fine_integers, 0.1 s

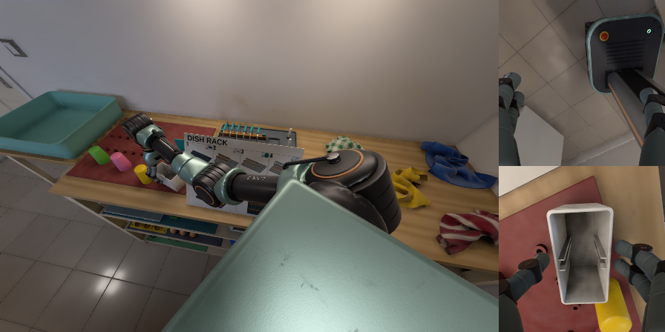R 644 -171 947, 0 0 -100, -17 99 0, 72, tips 0 -45 146, 12 44 147, -12 44 147. L 145 260 788, -5 -4 -100, -16 -99 4, 126, tips 0 75 145, 12 -74 147, -12 -74 147. Base. Head -50 51. Camera 100 -58 1522, 40 -49 -78, -77 -64 0
64402,-17103,94665,-2683,31290,-10,7160,0,-4498,14578,1152,4356,14676,-1151,4389,14673,14537,25978,78753,30904,-2432,-756,12610,0,7514,14544,1151,-7408,14653,-1152,-7408,14653,0,0,0,-8791,8894

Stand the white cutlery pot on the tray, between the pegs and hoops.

64414,-17130,94011,-2677,31294,-1,7170,0,-4523,14579,1152,4361,14665,-1151,4367,14724,14568,25977,78740,30906,-2429,-751,12610,0,7516,14543,1152,-7410,14652,-1151,-7410,14652,0,0,0,-8780,8893
